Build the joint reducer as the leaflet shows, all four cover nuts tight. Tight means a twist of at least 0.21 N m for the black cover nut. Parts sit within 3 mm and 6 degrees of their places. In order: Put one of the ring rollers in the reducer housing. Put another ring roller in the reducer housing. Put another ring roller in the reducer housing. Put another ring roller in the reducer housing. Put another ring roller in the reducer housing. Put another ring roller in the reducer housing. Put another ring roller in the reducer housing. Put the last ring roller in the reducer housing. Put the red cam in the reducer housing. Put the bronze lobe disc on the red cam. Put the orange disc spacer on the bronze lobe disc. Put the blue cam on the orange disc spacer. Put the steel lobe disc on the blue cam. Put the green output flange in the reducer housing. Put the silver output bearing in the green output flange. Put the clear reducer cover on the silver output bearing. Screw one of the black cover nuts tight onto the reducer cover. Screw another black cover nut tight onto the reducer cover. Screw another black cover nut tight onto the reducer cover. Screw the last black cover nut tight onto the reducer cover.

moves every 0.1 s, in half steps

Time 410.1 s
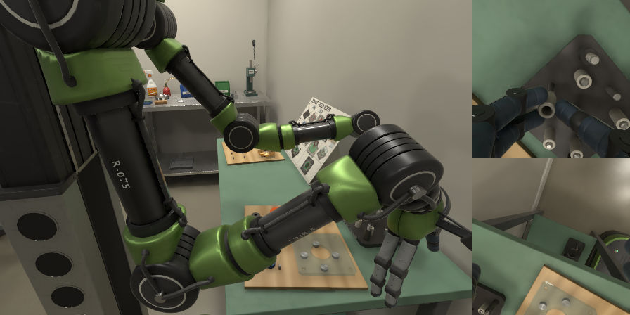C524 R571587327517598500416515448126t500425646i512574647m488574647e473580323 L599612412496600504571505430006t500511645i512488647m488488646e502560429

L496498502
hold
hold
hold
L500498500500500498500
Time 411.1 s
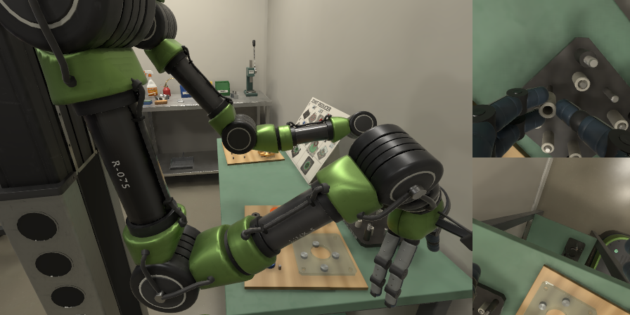C524 R571587327517598500416515448126t500425646i512574647m488574647e473580323 L600612412500600503571502430006t500512646i512489647m488488646e501561429

L498510500
L498512500
L498512500
L498510500
L498510500
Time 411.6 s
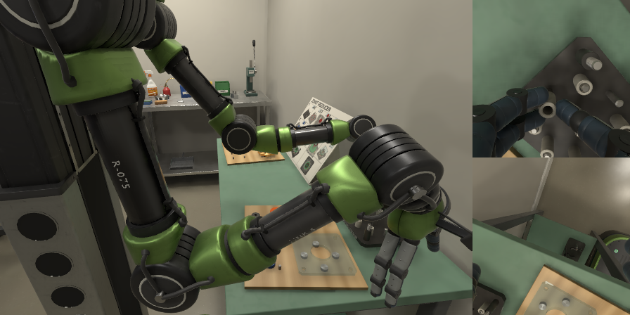C524 R571587327517598500416515448126t500425646i512574647m488574647e473580323 L600615412500600503571502430006t500512646i512489647m488488646e501561429

L498510500
L498512500
L498512502
L498512502
L498512502
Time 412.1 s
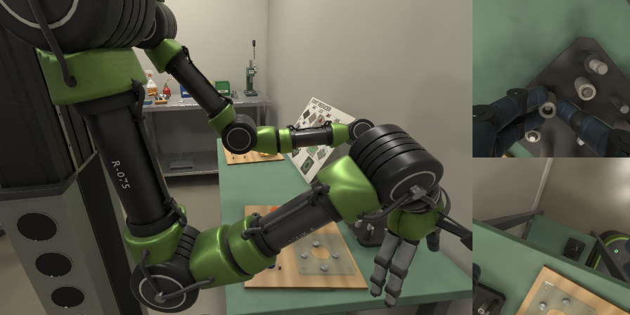C524 R571587327517598500416515448126t500425646i512574647m488574647e473580323 L600618412500600503571502430006t500512646i512489647m488488646e501561429

L498512500
L496512500
L496508500
hold
L498500500
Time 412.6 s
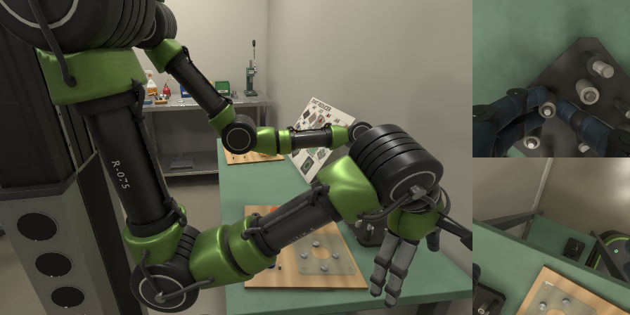C524 R571587327517598500416515448126t500425646i512574647m488574647e473580323 L600620412500600503571502430006t500512646i512489647m488488646e501561429

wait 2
Lt500497499i500502499m500503499
Lt500501500i500501500m500501500
Lt500502500i500498500m500498500
Lt500503500i500497500m500497500
Lt500503500i500496500m500496500
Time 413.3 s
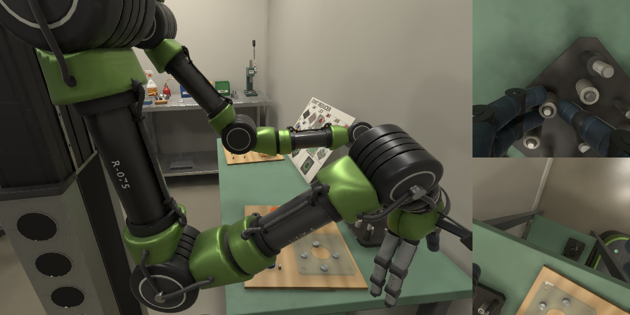C524 R571587327517598500416515448126t500425646i512574647m488574647e473580323 L600620412500600503571502430010t500514646i512487647m488486646e501561429

Lt500507500i500493500m500493500
Lt500505499i500495500m500496500
Li500497500m500498500
hold
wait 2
L498496500
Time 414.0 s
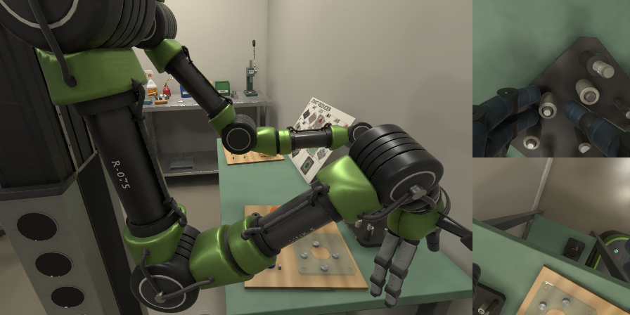C524 R571587327517598500416515448126t500425646i512574647m488574647e473580323 L600620412500600503571502430021t500520645i512482647m488481646e501561429

L498486500
L498472500
L496454502
L494434506
L478430534500498500500
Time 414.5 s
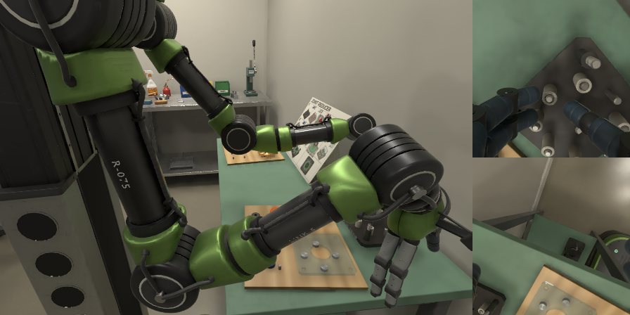C524 R571587327517598500416515448126t500425646i512574647m488574647e473580323 L600612413500600503571502430021t500520645i512482647m488481646e500562429

L455444575500492500500
L432468615500488500500
L419488636498488500500
L414498644498488500500
L412502646500488500500
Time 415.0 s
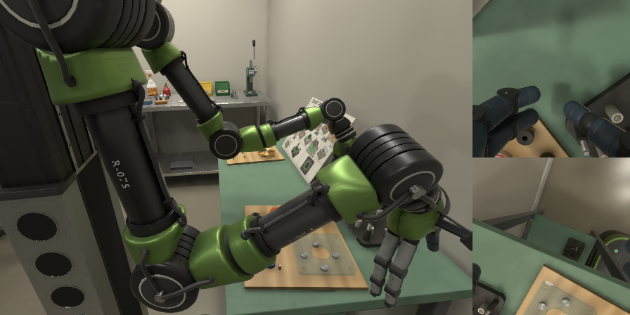C524 R571587327517598500416515448126t500425646i512574647m488574647e473580323 L585606437501600502577500436021t500520645i512482647m488481646e489569437

L412504646500486500500
L412504646500486502500
L414504646500486502500
L414504646500486502500
L414504646500486500500
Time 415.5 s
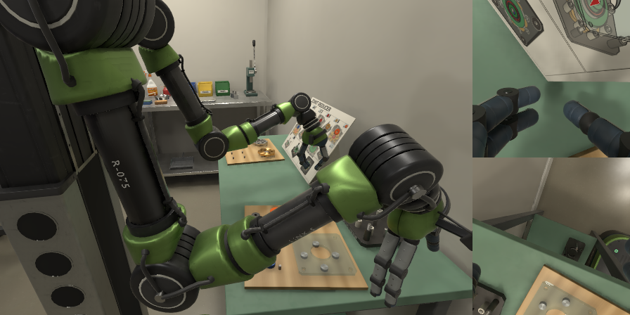C524 R571587327517598500416515448126t500425646i512574647m488574647e473580323 L568607468501600501583500444021t500520645i512482647m488481646e476574446

L412504646500488500500
L412504646500488500500
L412504644500486502500
L414504644500486502500
L414502644502486502500
